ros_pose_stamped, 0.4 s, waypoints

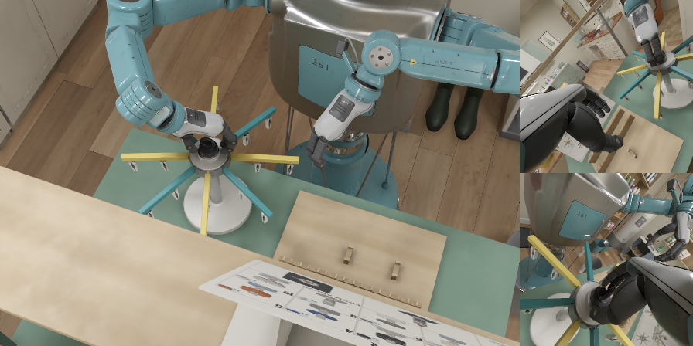R 470 -174 258, 0 1 -100, -49 87 1, 46, tips 15 16 124, 21 78 125, 4 77 125. L 425 70 332, 0 0 -100, -94 34 0, 50, tips 15 -14 124, 21 -80 125, 4 -79 125. Base. Camera 1098 232 1400, -46 -21 -86, -38 92 -2
right_pose: {position: {x: 0.4699, y: -0.1740, z: 0.2584}, orientation: {x: 0.251, y: -0.968, z: -0.004, w: 0.001}}
right_gripper: {position: 0.0462}
right_thumb: {thumb_x: 0.0153, thumb_y: 0.0161, thumb_z: 0.1243}
right_index: {index_x: 0.0207, index_y: 0.0775, index_z: 0.1254}
right_middle: {middle_x: 0.0035, middle_y: 0.0771, middle_z: 0.1250}
left_pose: {position: {x: 0.4253, y: 0.0697, z: 0.3325}, orientation: {x: -0.573, y: 0.820, z: 0.002, w: 0.001}}
left_gripper: {position: 0.0501}
left_thumb: {thumb_x: 0.0152, thumb_y: -0.0143, thumb_z: 0.1242}
left_index: {index_x: 0.0211, index_y: -0.0797, index_z: 0.1252}
left_middle: {middle_x: 0.0037, middle_y: -0.0790, middle_z: 0.1247}
base: {forward: 0.0000, left: 0.0000, turn_left: 0.000}

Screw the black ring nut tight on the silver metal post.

right_pose: {position: {x: 0.4696, y: -0.1739, z: 0.2575}, orientation: {x: 0.410, y: -0.912, z: -0.001, w: 0.002}}
right_thumb: {thumb_x: 0.0155, thumb_y: 0.0162, thumb_z: 0.1243}
right_index: {index_x: 0.0207, index_y: 0.0778, index_z: 0.1254}
right_middle: {middle_x: 0.0036, middle_y: 0.0771, middle_z: 0.1250}
left_pose: {position: {x: 0.4252, y: 0.0697, z: 0.3326}, orientation: {x: -0.573, y: 0.820, z: 0.001, w: 0.001}}
left_gripper: {position: 0.0500}
left_thumb: {thumb_x: 0.0145, thumb_y: -0.0141, thumb_z: 0.1242}
left_middle: {middle_x: 0.0037, middle_y: -0.0791, middle_z: 0.1246}
base: {forward: 0.0000, left: 0.0001, turn_left: 0.000}
